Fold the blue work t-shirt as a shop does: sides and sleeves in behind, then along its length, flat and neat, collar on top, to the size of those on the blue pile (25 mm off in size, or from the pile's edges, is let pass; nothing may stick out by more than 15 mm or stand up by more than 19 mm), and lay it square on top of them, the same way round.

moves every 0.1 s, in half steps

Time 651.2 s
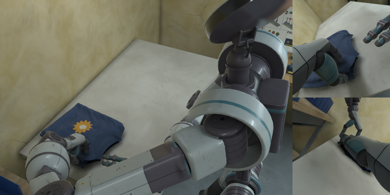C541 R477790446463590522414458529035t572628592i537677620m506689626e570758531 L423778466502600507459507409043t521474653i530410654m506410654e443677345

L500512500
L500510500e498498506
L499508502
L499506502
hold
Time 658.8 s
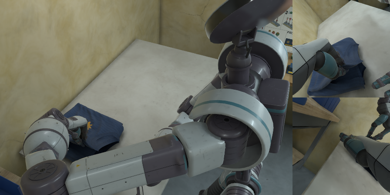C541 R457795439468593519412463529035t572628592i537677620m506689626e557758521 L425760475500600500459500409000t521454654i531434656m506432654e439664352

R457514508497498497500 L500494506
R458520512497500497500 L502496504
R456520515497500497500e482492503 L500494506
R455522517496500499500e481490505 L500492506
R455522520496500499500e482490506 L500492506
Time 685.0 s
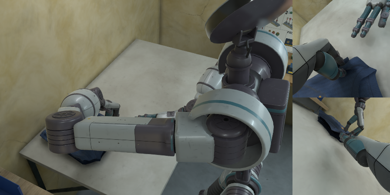C541 R515795521463592513408462506036t572628592i537677619m507690625e626699588 L455780521493599490447488416006t521457654i530432656m506430655e437670407

Lt500498499i500502499m500506500
hold
Lm500506499
Lt500493499i500504499m500502499
Lt501487496i499509497m500504497
Lt502480494i499513496m500506497
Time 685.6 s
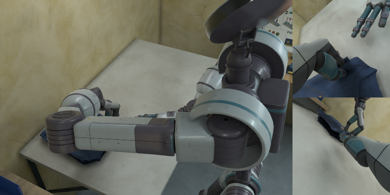C541 R515795521463592513408462506036t572628592i537677619m507690625e626699588 L455780521493599490447488416005t521458654i530433655m506433655e437670407

Lt502478493i499514495m501507497
Lm501507497
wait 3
L500502500
L501498498
L500494497501500498500
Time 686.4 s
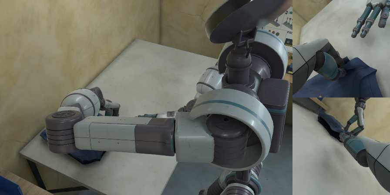C541 R515795521463592513408462506036t572628592i537677619m507690625e626699588 L455780521493599490447488416003t521457654i530434655m506434655e437670407

L500490497504500498500
L498488499
L498482499504500498500
L497480497503500497500
L498482496503500497500
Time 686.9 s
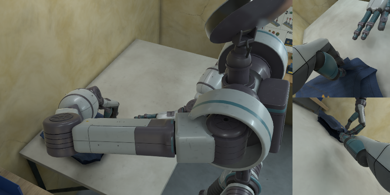C541 R515795521463592513408462506036t572628592i537677619m507690625e626699588 L454776521495600493447491415003t521457654i530434655m506434655e436669403

L497484497503500497500
L497484497504500498500
L497484497
L497486497501500498500
L496490499501500498500
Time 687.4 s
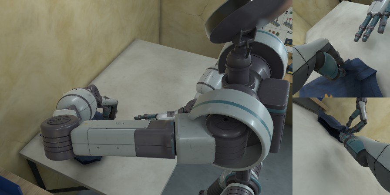C541 R515795521463592513408462506036t572628592i537677619m507690625e627699588 L454772520496600495447494415003t521457654i530434655m506434655e436669400

L498494499e500494497
Le498494499
hold
hold
hold
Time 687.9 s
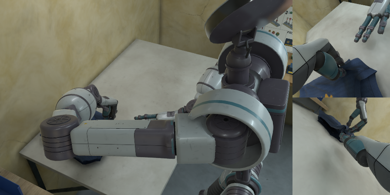C541 R515795521463592513408462506036t572628592i537677619m507690625e626699588 L454771520497600496447494415003t521457654i530434655m506434655e436669400

hold
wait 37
L498500499
L497500497
L497502495
L494502492
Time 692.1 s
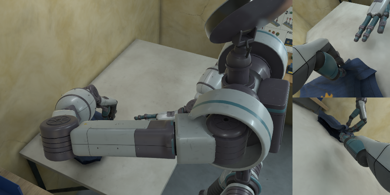C541 R515795521463592513408462506036t572628592i537677619m507690625e626699588 L453772519497600495447494415003t521457654i530434655m506434655e436669399

L493502489
L493502489
L495504491
L495504491
L493504489
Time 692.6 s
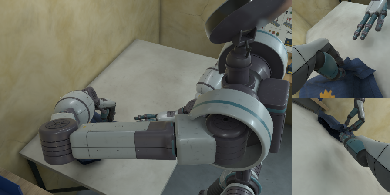C541 R515795521463592513408462506036t572628592i537677619m507690625e627699588 L451772517497600496447494415003t521457654i530434655m506434655e436669397

L493504489
L492504491
L494504492
L494504492e500498494
L495506491e500498494
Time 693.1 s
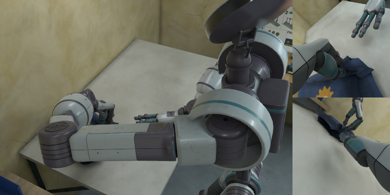C541 R515795521463592513408462506036t572628592i537677619m507690625e626699588 L450773514497600496447495415003t521457654i530434655m506434655e436670394

L495506491e500500494
L495508491e501504493
L495508491e501506493
L495508493e500504494
L498512493e500506497
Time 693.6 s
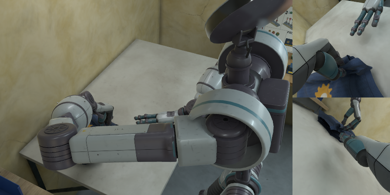C541 R515795521463592513408462506036t572628592i537677619m507690625e626699588 L449775513497600496447495415003t521457654i530434655m506434655e436671393

L498514493
L497510495
L498512496
L500514497
L501512498
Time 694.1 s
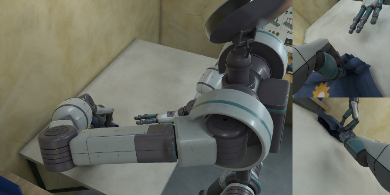C541 R515795521463592513408462506036t572628592i537677619m507690625e627699588 L448778512497600496447495415003t521457654i529434655m506434654e436673392

L500496500
hold
hold
hold
hold
hold
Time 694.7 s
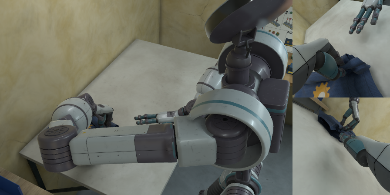C541 R515795521463592513408462506036t572628592i537677619m507690625e626699588 L448777512497600496447494415003t521457654i529434655m506434654e436672392

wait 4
Lt502481494i500511496m500505498
L500500500t501491497i500502498m500498499
L498498499t500502499i500491499m500490500
L500494497t500506500i500487500m500488500
L500492497t500507500i500488499m500489500
L498492499t500506500i500493500m500494500
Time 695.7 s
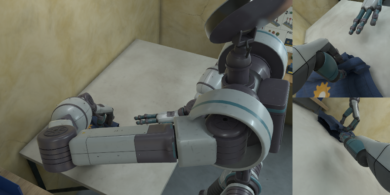C541 R515795521463592513408462506036t572628592i537677619m507690625e626699588 L448776511497600496447494415021t521462653i530421654m506421654e436672391

L497494500t500502500i500499500m500499500
L500496500
hold
L500498500t500499500
hold
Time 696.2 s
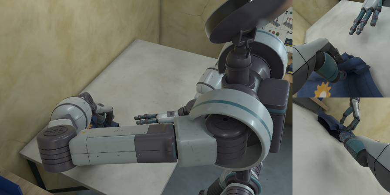C541 R515795521463592513408462506036t572628592i537677619m507690625e626699588 L448775511497600496447494415022t521463653i530421655m506421654e435671391

hold
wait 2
L500498500503500497500t500498500i500502500m500501500
L498494499507500495500t500495500i500505500m500505500
L498494499t500495500i500505500
Lt500495500i500505500m500505500
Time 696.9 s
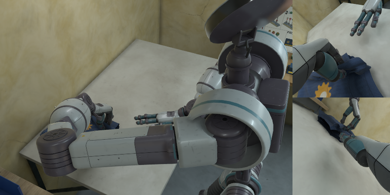C541 R515795521463592513408462506036t572628592i537677619m507690625e626699588 L448774511499600498447498415014t521459653i530425655m506425654e436673389

L500496500t500495500i500506500m500505500
Lt500495500i500506500m500505500
Lt500495500i500506500m500505500
Lt500495500i500506500m500505500
Lt500493499i500507499m500506499
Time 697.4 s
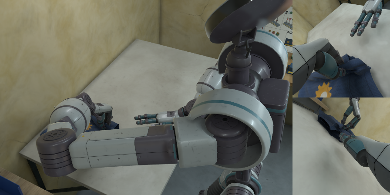C541 R515795521463592513408462506036t572628592i537677619m507690625e627699588 L448774511499600498447498415004t521456654i530431656m506430655e436673389

Lt500497499i500509498m500506499
Li500505499m500507499
Lm500507499
Lt500491497i499505498m500502498
Lt501483495i499510496m500503497
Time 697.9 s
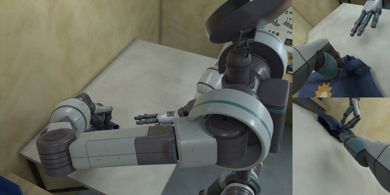C541 R515795521463592513408462506036t572628592i537677619m507690625e626699588 L448774511499600498447498415003t521458655i530433656m506435656e436673389

Lt502476493i499514495m501505496
Lt502475492i499515494m501507496
hold
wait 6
L502498501
L500494503501500498500
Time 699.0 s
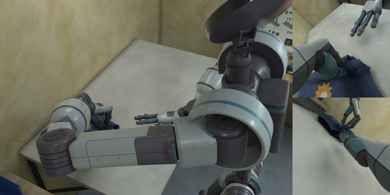C541 R515795521463592513408462506036t572628592i537677619m507690625e626699588 L448774511499600498447498415002t521456654i529433656m506434655e436673389

L502488504
L502486504
L502480507501500498500
L504478508e499486502
L505478509501500498500e499484504
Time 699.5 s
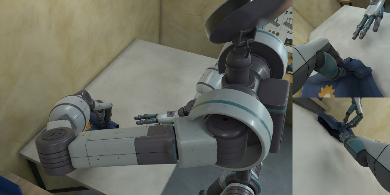C541 R515795521463592513408462506036t572628592i537677619m507690625e626699588 L448769513500600500447500415002t521456654i529433656m506434655e435672389

L505478512
L504482511
L505484509
L502486507
L503490505
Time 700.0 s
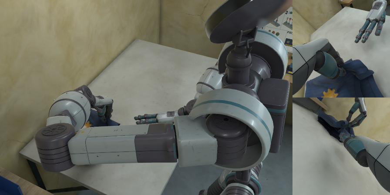C541 R515795521463592513408462506036t572628592i537677619m507690625e627699588 L449765515500600500447500415002t521456654i529433656m506434655e435669390

hold
L502500501
hold
hold
hold
hold
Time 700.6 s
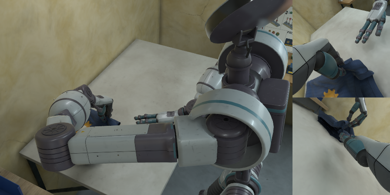C541 R515795521463592513408462506036t572628592i537677619m507690625e626699588 L450765515500600500447500415002t521456654i529433656m506434655e435669390

hold
hold
hold
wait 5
R495500503 L500498500
R486500507500502500500
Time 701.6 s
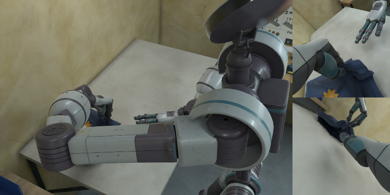C541 R514795521463592513408462506036t572628592i537677619m507690625e626699588 L450765515500600500447500415002t521456654i529433656m506434655e435669390

R475500511 L500496500
R469502515500504500500
R460502519 L498494499
R455502522500504503500 L498494499
R451502524500504503500 L496492499
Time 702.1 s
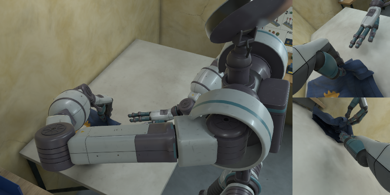C541 R505796526463592514408461509036t572628592i537677619m507690625e623701588 L449763515500600500447500415002t521456654i529433656m506434655e435668390

R451504524500506503500e470512501 L497492497
R452504523500506500500 L497490497
R452504523502504501500 L497488497
R452508523 L494488498
R449512520500502503500 L493486496
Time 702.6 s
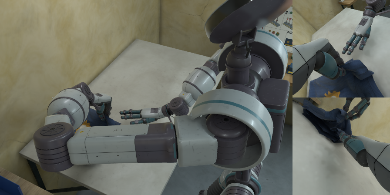C541 R493797532463591516409461512036t572628592i537677619m507690625e616704588 L448761515500600500447500415002t521456654i529433656m506434655e435667389

R449514517 L493486496
R454516511500500503500 L490486497
R462514499e468518494 L491488498
R469512487503500503500e467520493 L493492499
R476508482504500501500 L497494500
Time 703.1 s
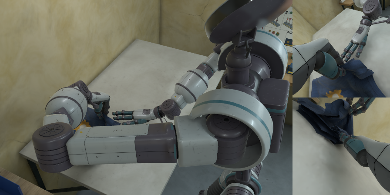C541 R482801532461591517410459512036t572628592i537677619m507690625e608709587 L446758514500600500447500415002t521456654i529433656m506434655e435666388

R484506482 L498496499e500490500
hold
R498500496
hold
hold
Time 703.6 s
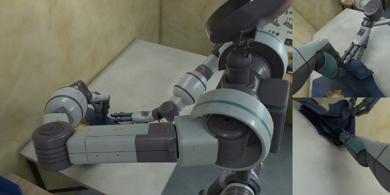C541 R481801530461591518409459511036t572628592i537677619m507690625e605712585 L446758514500600500447500415002t521456654i529433656m506434655e435665388

hold
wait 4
R498500499
R495500496
R492500494
R492498491
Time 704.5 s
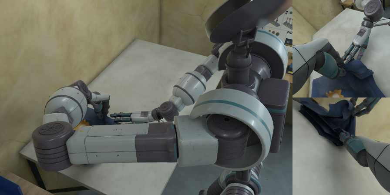C541 R480801530461591518409459511036t572628592i537677619m507690625e604712585 L446758514500600500447500415002t521456654i529433656m506434655e435665388

R492498491
R492498491
R491500492
R492500491
R492500491
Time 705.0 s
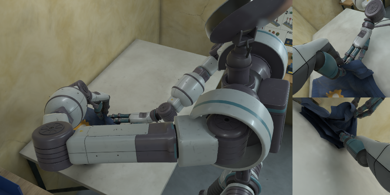C541 R478801528461591518409459511036t572628592i537677619m507690625e602714584 L446758514500600500447500415002t521456654i529433656m506434655e435665388

R492498491
R491500492
R491500492
R492500491
R492500491
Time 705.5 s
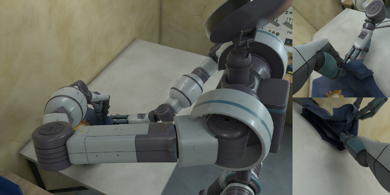C541 R476801525461591518409459511036t572628592i537677619m507690625e600715583 L446758514500600500447500415002t521456654i529433656m506434655e435665388

R492500491
R491500492
R491500489
R491500489i501500500
R491500489
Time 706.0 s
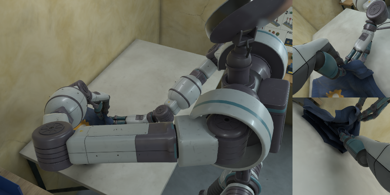C541 R474801523461591517409459511036t572628592i537678619m507690625e598717582 L446758514500600500447500415002t521456654i529433656m506434655e435665388

R491500492502500501500
R491500492
R492500491
R492498491e487502500
R492500491e487502500
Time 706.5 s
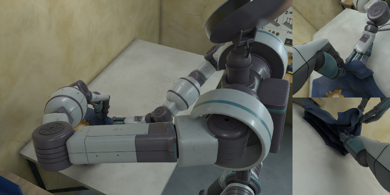C541 R472801521461590518410458511036t572628592i538678619m507690625e596719581 L446758514500600500447500415002t521456654i529433656m506434655e435665388

R489500491e488502498
R489498491e490504497
R491498492
R494502492500500500500 L500502500
R491500492
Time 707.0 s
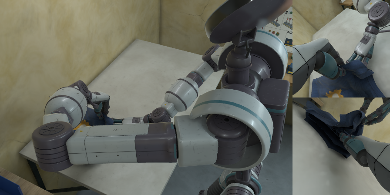C541 R469801519461590518410458511036t572628592i538678619m507690625e593720580 L446758514500600500447500415002t521456654i529433656m506434655e435665388

R489500491
R489502491
R491500492
R494500495
R498500496
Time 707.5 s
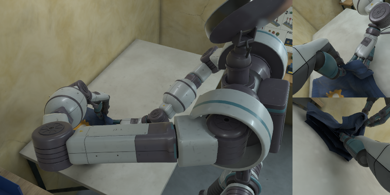C541 R467801517460590518410458511036t572628592i538678619m507690625e591721579 L446758514500600500447500415002t521456654i529433656m506434655e435665388

R500502497
hold
hold
hold
R500494500i500499500
R500488500
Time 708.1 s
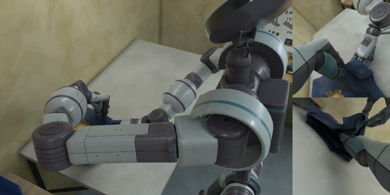C541 R467800516460590518410458511035t572628592i538677620m507690625e591722579 L446758514500600500447500415002t521456654i529433656m506434655e435665388

R500478500
R506474500i500501500
R513474497i500501500e507484511
R521480494e512486510
R528486492499500502500e518490507
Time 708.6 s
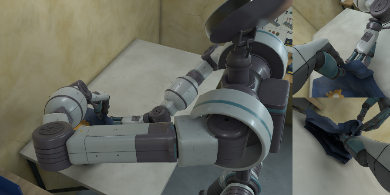C541 R470794516460590518410458511036t572628592i538678619m507690625e592719581 L446758514500600500447500415002t521456654i529433656m506434655e435665388

R536492491e523494506
R542494491
R543496486
R543496486
R543496489
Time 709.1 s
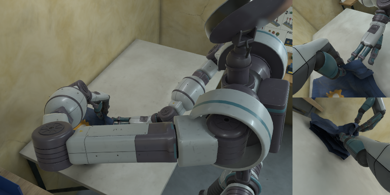C541 R480793513460590518410457511036t572628592i538677619m507690625e599718582 L446757514500600500447500415002t521456654i529433656m506434655e435665388

R543498489
R539496491e520492504
R539498491
R539498491
R542500488
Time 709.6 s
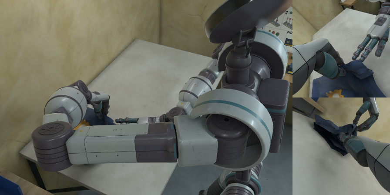C541 R490792510460590517410458511036t572628592i538677619m507690625e605716583 L446758514500600500447500415002t521456654i529433656m506434655e435665388

R540496489
R540498492
R540498492
R540498489e519492503
R539498491
